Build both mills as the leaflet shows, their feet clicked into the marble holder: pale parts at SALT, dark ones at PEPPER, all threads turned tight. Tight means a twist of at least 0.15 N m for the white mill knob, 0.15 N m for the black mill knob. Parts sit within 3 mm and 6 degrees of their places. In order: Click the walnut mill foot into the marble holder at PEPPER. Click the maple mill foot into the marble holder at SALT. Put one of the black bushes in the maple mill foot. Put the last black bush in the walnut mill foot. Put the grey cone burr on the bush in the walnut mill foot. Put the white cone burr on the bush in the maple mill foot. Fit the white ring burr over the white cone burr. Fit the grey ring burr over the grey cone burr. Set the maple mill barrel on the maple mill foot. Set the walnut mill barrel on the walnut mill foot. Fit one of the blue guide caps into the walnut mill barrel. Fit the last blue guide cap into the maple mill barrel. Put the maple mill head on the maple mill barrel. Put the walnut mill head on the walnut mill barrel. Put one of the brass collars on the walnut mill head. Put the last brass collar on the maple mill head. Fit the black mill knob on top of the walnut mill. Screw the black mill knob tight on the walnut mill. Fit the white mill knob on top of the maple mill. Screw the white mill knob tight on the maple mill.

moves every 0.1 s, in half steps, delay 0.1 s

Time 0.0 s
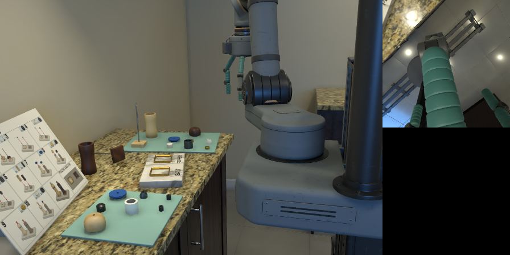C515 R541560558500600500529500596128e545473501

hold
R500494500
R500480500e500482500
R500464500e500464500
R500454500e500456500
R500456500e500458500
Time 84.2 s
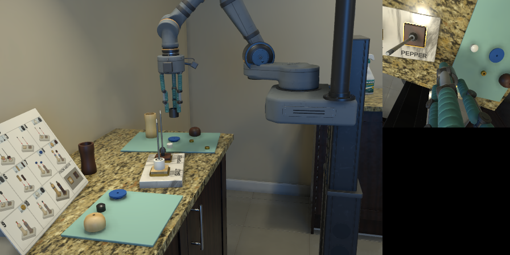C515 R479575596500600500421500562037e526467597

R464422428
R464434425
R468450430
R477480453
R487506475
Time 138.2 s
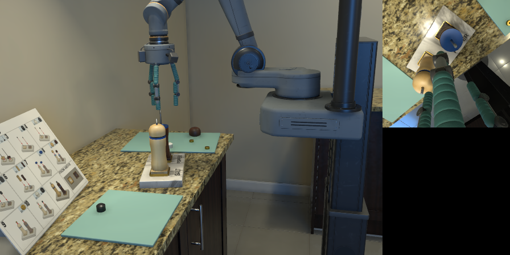C515 R473565565500600499524501597077e524462557

R524514601
R525512603
R525514603
R524518601
R526526600
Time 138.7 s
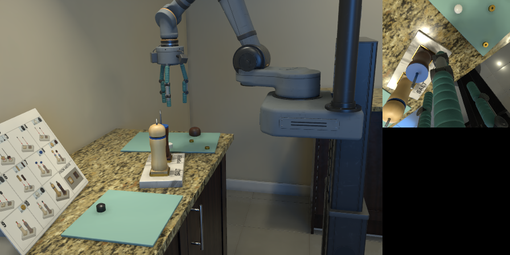C515 R480569592500600498523502597077e525463571

R524530598
R523536596
R522542595
R523548592
R524550589
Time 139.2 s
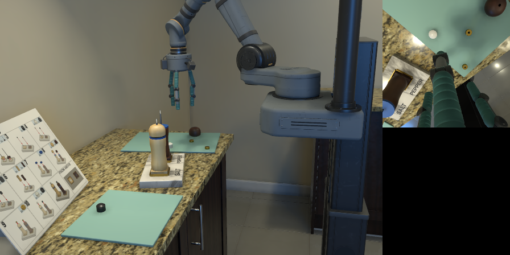C515 R486579619500600498524502597077e524469589

R521550589
R522550590
R522550590503500501500
R524550589
R524550589
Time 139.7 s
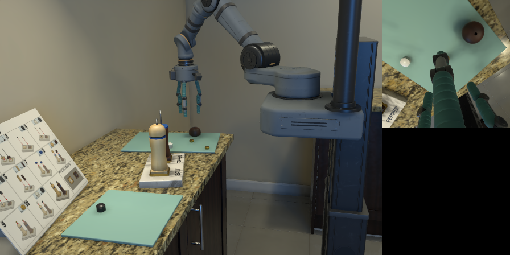C515 R493593643500600498523502597077e522480608

R521552589
R519550583
R516546570
R508538542
R502528515
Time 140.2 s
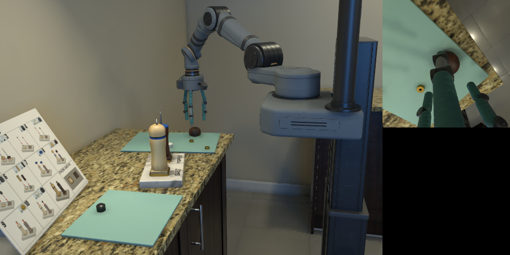C515 R498606664500600498524502597077e524496625

R497514502
hold
hold
hold
R500530500
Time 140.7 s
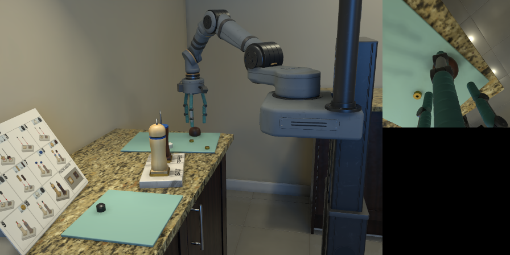C515 R498609665500600499524501597077e524499627

R500560500
R498560501
R498540501500500500467
R500518500
R502506499
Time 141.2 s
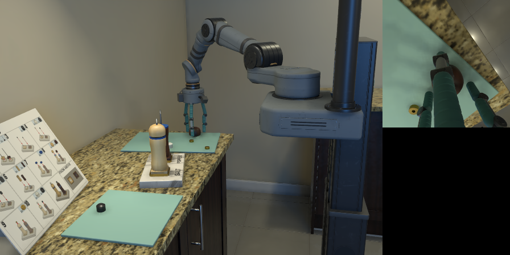C515 R498621665500600499523501597072e522507629

hold
hold
hold
R497470492
R493438481
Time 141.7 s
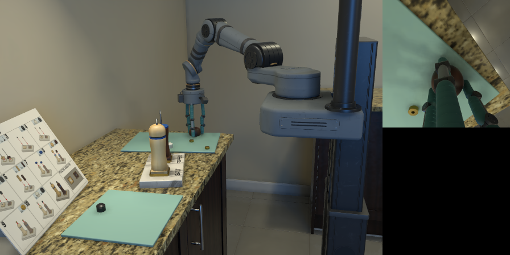C515 R498620665500600499524501597054e522507629

R483428451
R477436422
R471442409
R470444408499500498500
R470446408
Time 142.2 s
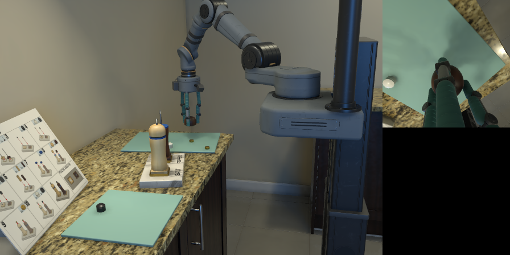C515 R493603648500600500523500597054e521490617

R471446409
R471446409
R472444407
R470444408
R470446408
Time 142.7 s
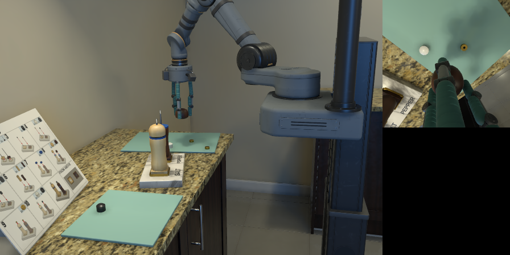C515 R485588624500600500524500597054e519475598

R471446409e508470438
R471446409
R472446411
R471446409
R470446408
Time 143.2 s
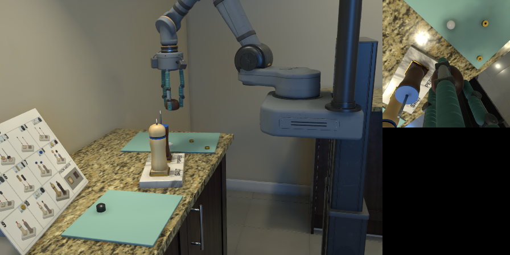C515 R477573599500600500524500597054e521467579

R469446411
R470454415
R472466426
R478490450
R488512477
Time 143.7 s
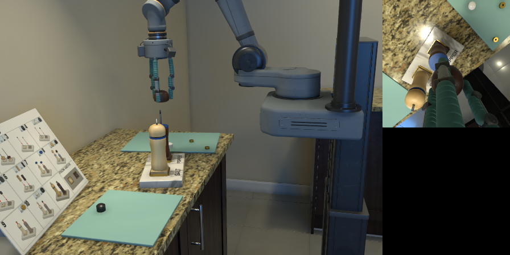C515 R470561577500600500523500597054e522463565

R497516495
hold
hold
hold
R500518500
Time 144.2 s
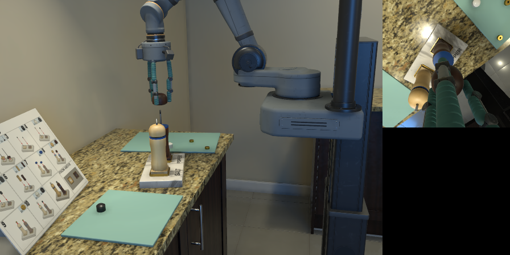C515 R469563576500600499523501597054e520464564

R498536501
R498542501
R498540501
R502552499
R502562499
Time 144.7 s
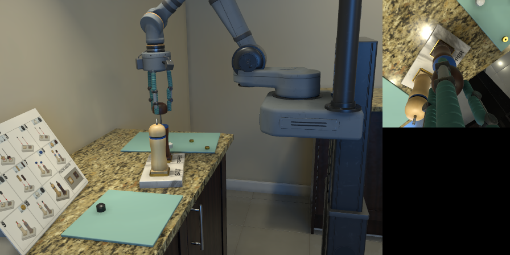C515 R468573576500600499523500597054e516465565

R500556500
R500536500
R501516502
R501504502
hold
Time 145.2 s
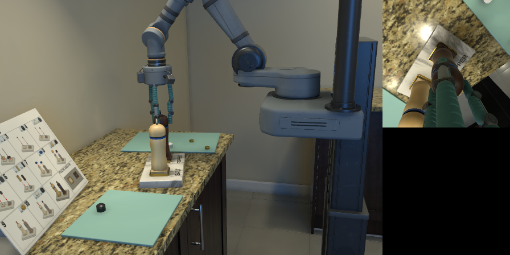C515 R469584576500600500524500597053e510469566

hold
R500500500500500500513
hold
hold
hold
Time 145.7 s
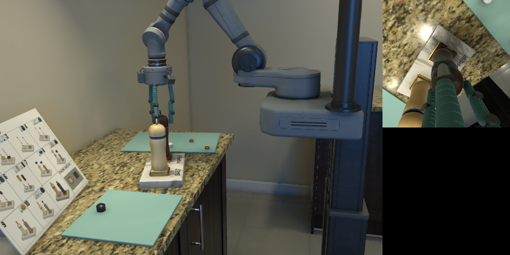C515 R469584576500600499524500597062e510469566

hold
hold
R500482500500500500508
R500450500
R500426500
R502416499
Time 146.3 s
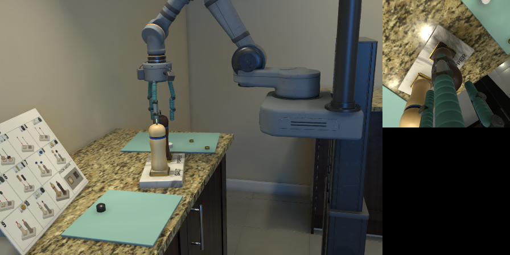C515 R469579576500600499523501597072e513467566

R500428500
R500450500
R500474500
R500490500
hold
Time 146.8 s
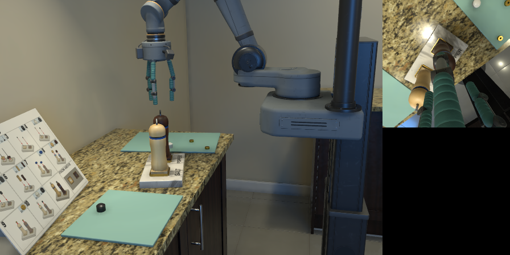C515 R469563576500600499523501597074e521463564

hold
R528510511500500500466
R557522526
R569540541
R567556552
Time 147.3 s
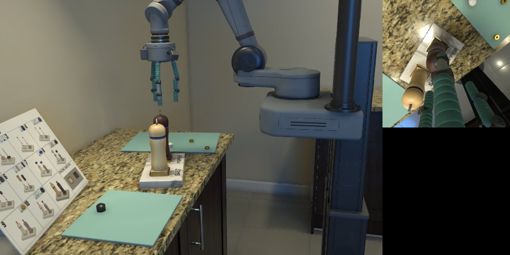C515 R474565578500600500523500597069e525462565

R560568557
R553572557
R553572557
R555572557
R555572560
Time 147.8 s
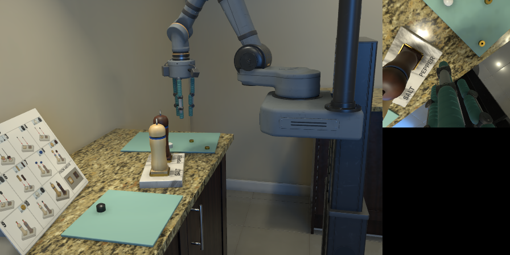C515 R490583593500600499523501597040e525464576

R554572558
R554572558
R551570558
R548566553
R541562545
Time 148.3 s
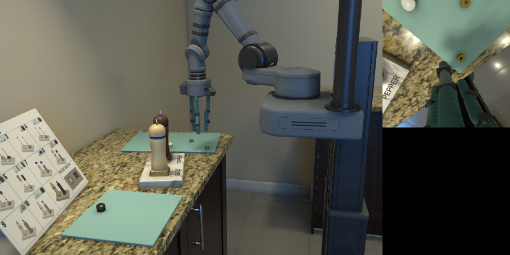C515 R505603609500600499523501597040e521474597

R524548527
R509532511
R501516502
hold
hold
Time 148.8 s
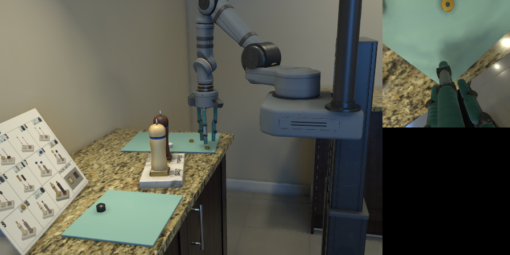C515 R511614615500600499524501597040e519482608

hold
R500522500
R499542498
R499540498
R500526500500500500469
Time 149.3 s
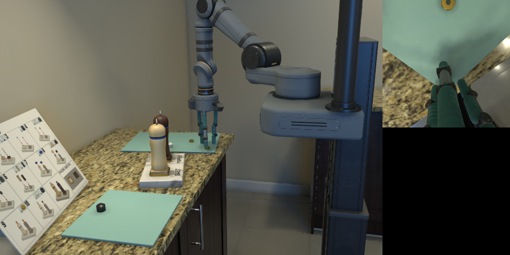C515 R511619615500600500524500597040e516486610

R502514499
hold
hold
hold
R500504500
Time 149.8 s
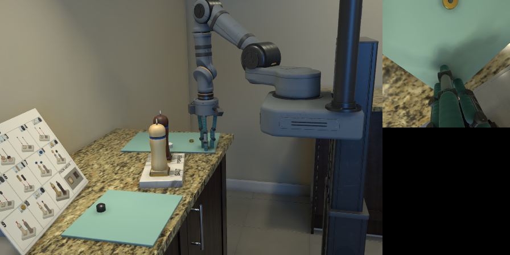C515 R511622615500600500524500597023e515489612

hold
hold
hold
R498472497
R489440490
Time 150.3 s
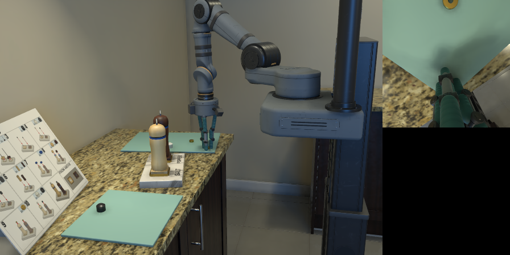C515 R511622615500600500524500597018e515490612

R474424474
R459422457
R448424448
R443426448
R443426448
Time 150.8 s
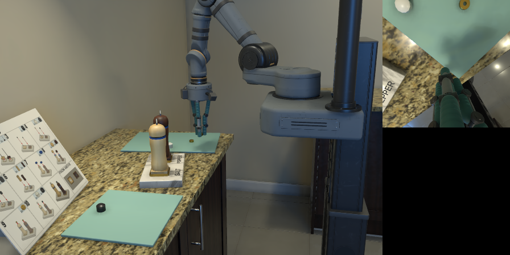C515 R503604607500600500524500597018e519474595

R445426447
R445426447
R445426447
R445426447
R446426449
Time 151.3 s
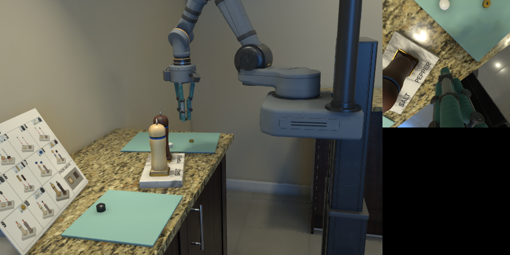C515 R488583593500600500524500597018e523465577

R445424447
R445426447
R444438450
R448454455
R462482470
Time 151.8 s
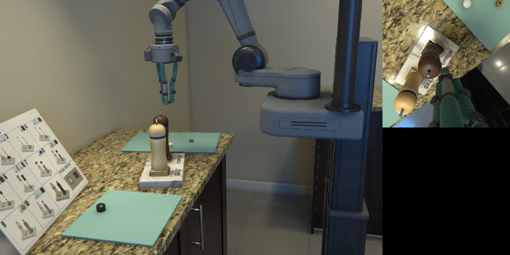C515 R474564580500600500523500597018e524463566

R480508484
R493512497
R500504500
R500500500
hold
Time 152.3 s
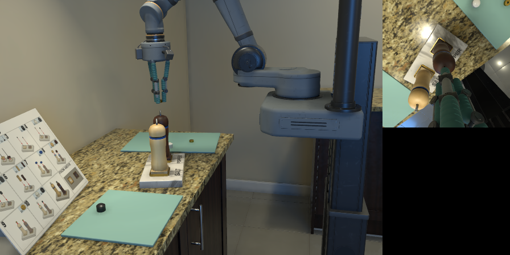C515 R469563576500600499523500597018e520464564

R499504498
R500520500
R500538500
R500542500
R499536498
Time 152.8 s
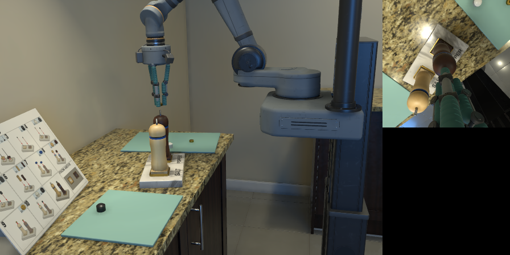C515 R469568576501600500523500597018e518464564

R500530500
R500528500
R500516500
R500504500
hold
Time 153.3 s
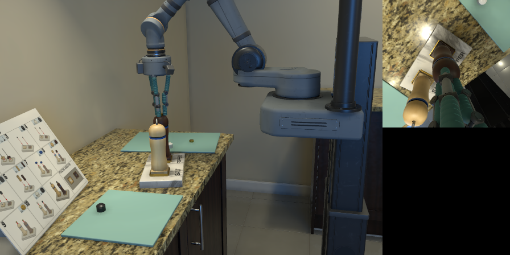C515 R469576575500600500524500597018e514466565

hold
R500500500500500500512
hold
hold
hold
hold
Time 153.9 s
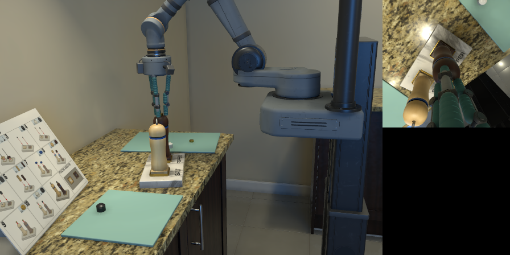C515 R469575575500600500524500597029e514466565

hold
R500484500500500500508
R500454500
R509444518500500500510
R525462546
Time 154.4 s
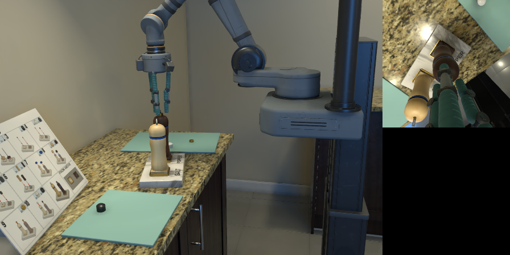C515 R469571575500600500523500597035e517465564

R538492571
R544520584
R542540585
R537552581
R530558578
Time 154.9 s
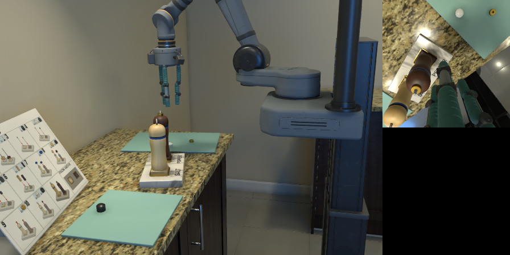C515 R478571593500600499523501597040e523464574

R528562577
R526564578
R525564577
R527564575
R526566574
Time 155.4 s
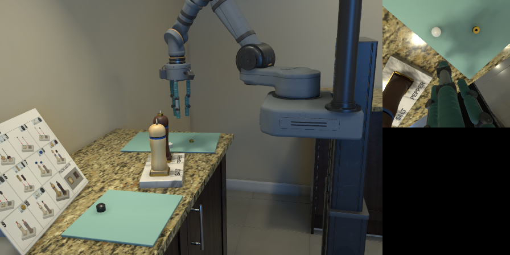C515 R485588614501600499524501597040e519472591

R525566577
R525564577
R523562570
R521558563
R515550545
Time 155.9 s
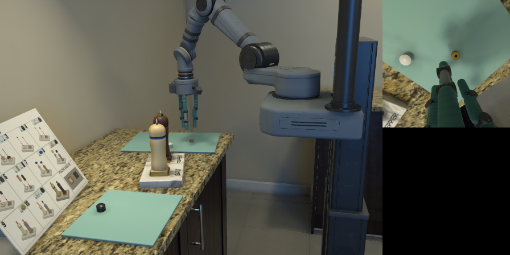C515 R492606634501600499524501597040e517485610

R507536522
R502522506
hold
hold
hold
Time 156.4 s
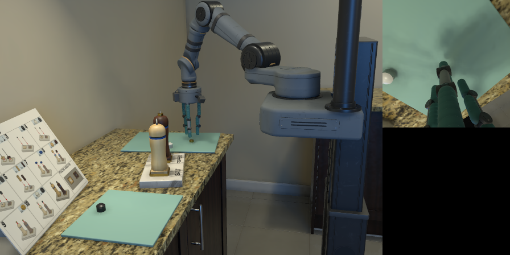C515 R494614641500600499524501597040e517492616

hold
R497522499
R497542499
R500542500
R501528502500500500469
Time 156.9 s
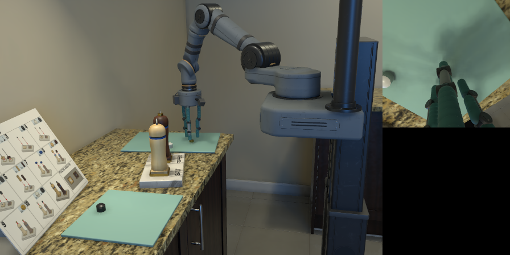C515 R494619640500600499523500597040e515495617

R500512500
R502506499
hold
hold
hold
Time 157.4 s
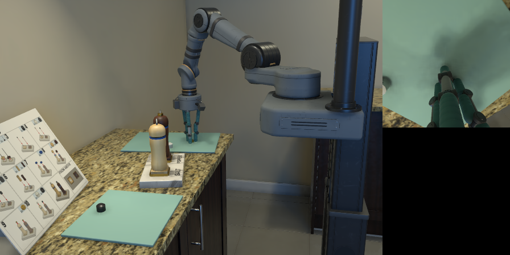C515 R494622641500600500523500597019e514498618

R500472493
R497442481
R490428454
R487432428
R485436417
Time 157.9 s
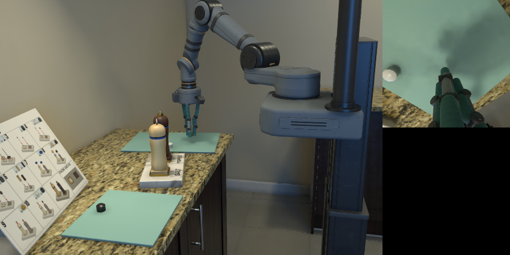C515 R493613636500600500524500597018e516489613

R483438414
R485440413
R486440414
R486440414
R485440413
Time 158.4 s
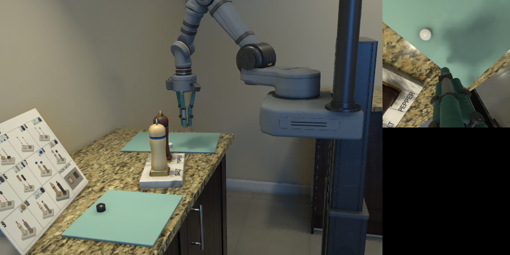C515 R489596613500600500524500597018e517474593

R485440413
R483440414
R483440414
R483440414
R482444412
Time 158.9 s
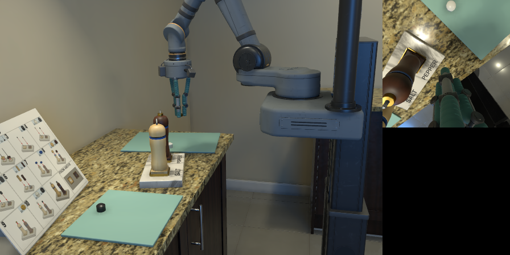C515 R485579590500600500523500597018e524464573

R475448409
R470454408
R464460407
R460468407
R456474409
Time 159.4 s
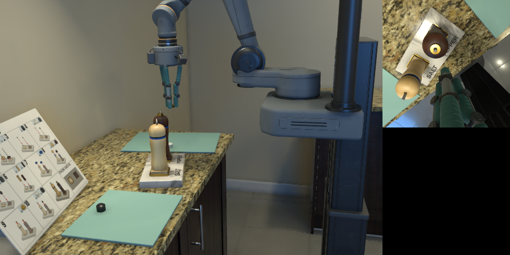C515 R478566566500600500523500597018e527461557

R458480415
R463486427
R477502453
R490516478
R497514495
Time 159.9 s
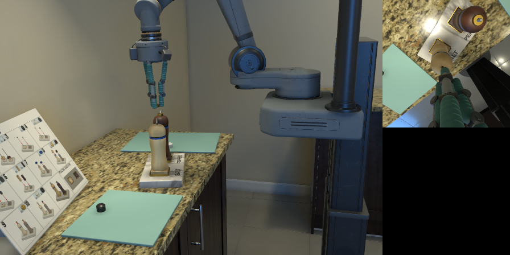C515 R469561545501600500523500597018e521462547

hold
R501500502
hold
R500504500
R498522501
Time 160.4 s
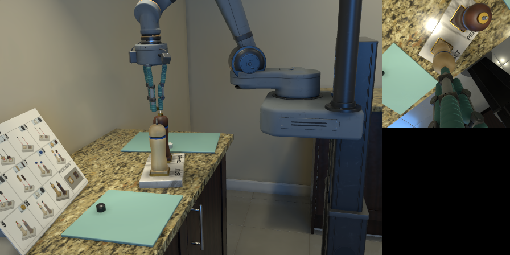C515 R469563545501600499523500597018e520462547

R500540500
R499542498
R500534500
R500530500
R500528500
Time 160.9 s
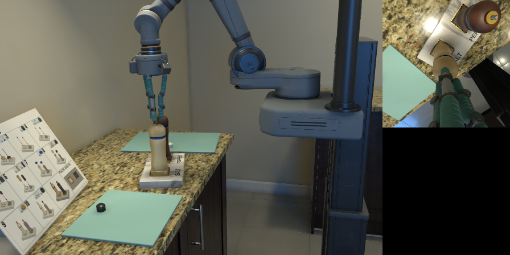C515 R468572545501600500523500597018e516464547

R500518500
hold
hold
R500502500500500500512
hold
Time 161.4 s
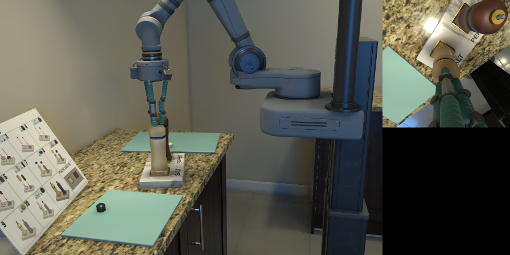C515 R468576545500600500523500597018e514464547

hold
hold
R498496501500500500508
R500470500
R497444495500500500513
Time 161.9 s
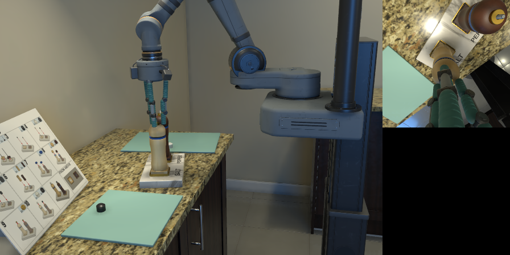C515 R468575545500600500523500597034e514464547

R486448474
R471472447500498500500
R462510436500488500500
R459538436500478500500
R458554437500470500500
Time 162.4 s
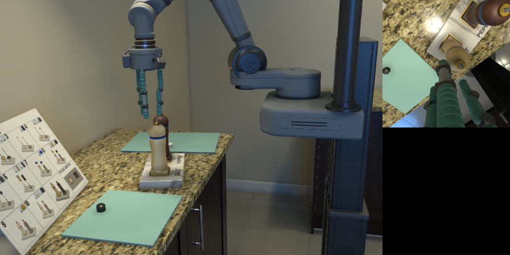C515 R463567536500600499520501598046e514464542

R454560435500466500500
R452564431498464501500
R450566430498464501500
R450566430499462503500
R452564431499462503500
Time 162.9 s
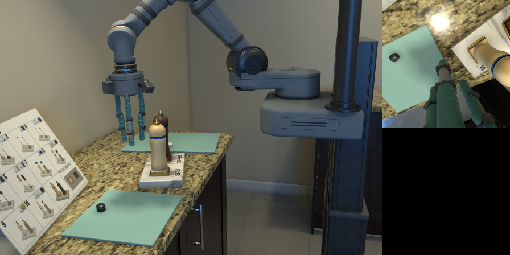C515 R451583518502600500489501599046e496475530

R452562431499464503500
R450564430499464503500
R449564431498464504500
R451564434498464504500
R457556444499468503500
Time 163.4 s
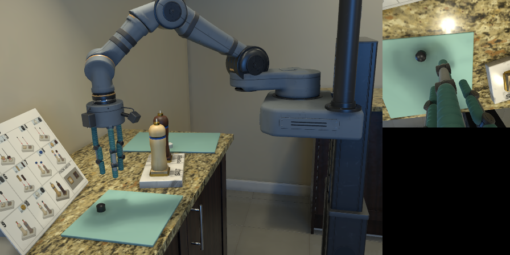C515 R438601499502600500457501590046e483494516

R468548457499476503500
R481538474498486504500
R492530491
R497516499
R497504499
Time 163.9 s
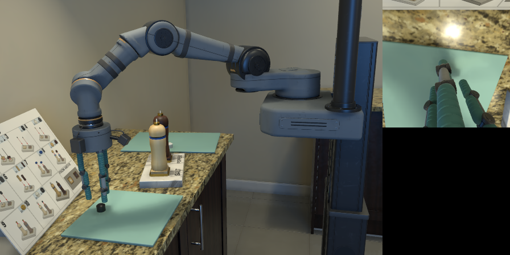C515 R432613489501600500441500581046e478509509

R497500499500500500500
hold
hold
R501522502
R501544502
